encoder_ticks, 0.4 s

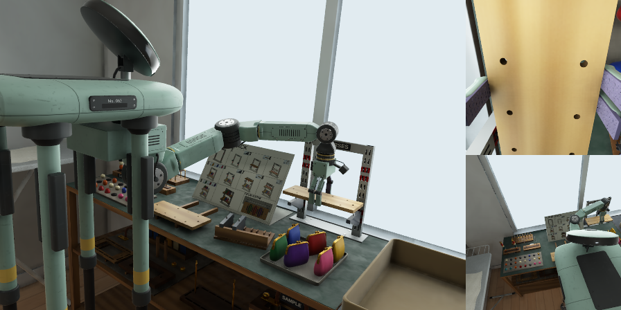R joints 5 108 91 69 77 94 16, 708 -404 926, 8 0 -100, -100 1 -8, 102. Torso joints 598. Base. Camera -483 -876 1354, 78 58 -23, 61 -79 6
2109,3280,3088,2836,2925,3116,2227,102,598,0,0,2048

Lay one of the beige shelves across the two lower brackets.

2118,3273,3095,2809,2931,3114,2246,92,598,0,0,2048
